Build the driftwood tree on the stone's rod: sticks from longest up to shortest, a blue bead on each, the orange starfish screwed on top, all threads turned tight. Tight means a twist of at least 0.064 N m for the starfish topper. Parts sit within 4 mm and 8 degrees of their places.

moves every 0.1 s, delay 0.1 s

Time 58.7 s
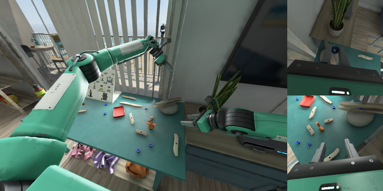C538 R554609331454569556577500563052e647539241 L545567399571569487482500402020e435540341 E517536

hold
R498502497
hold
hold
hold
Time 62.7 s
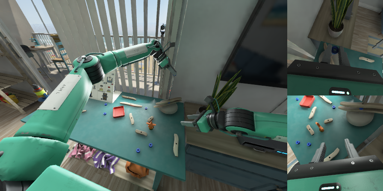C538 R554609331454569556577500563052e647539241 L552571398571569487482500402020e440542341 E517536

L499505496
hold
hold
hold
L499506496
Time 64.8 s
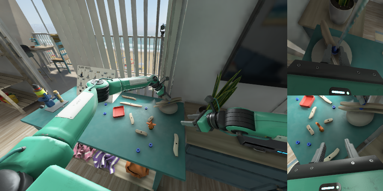C538 R554609331454569556577500563052e647538241 L552626399571569487482500402020e440570344 E517536

hold
L499501497500500501532
hold
hold
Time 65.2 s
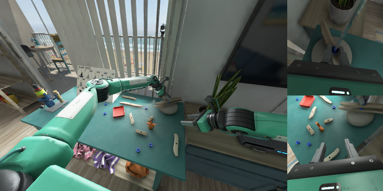C538 R554609331454569556577500563052e647539241 L552627399571570487482500402041e440570344 E517536

hold
L499498498
L495494499
L489490499
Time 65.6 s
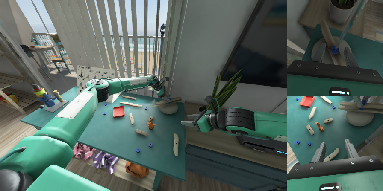C538 R554609331454569556577500563052e647539241 L552626399571570487482500402052e440570344 E517536

L478485501
L468483502
L457491504500499500500
L450502505
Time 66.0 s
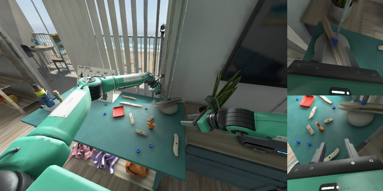C538 R554609331454569556577500563052e647539241 L542620400571570487482500402052e432567344 E517536

L447509506500499500500e486514498
L448512505500498500500e486515497
L449512504500498500500e488516497
L448512504e490518496
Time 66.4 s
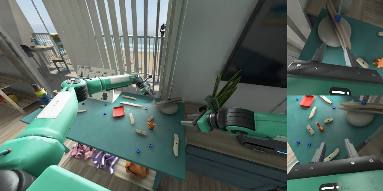C538 R555609331454569556577500563052e647538241 L520624403571569489485500401052e414567341 E517536

L448511505500499500500e491516496
L448512504500498500500e492514496
L447513505
L449511505500498500500
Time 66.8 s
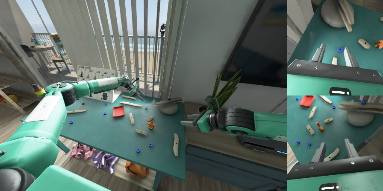C538 R555609331454569556577500563052e647539241 L497629406572569491487500401052e400571336 E517536

L449513504
L449512504500499501500
L453511504500498501500
L459509503
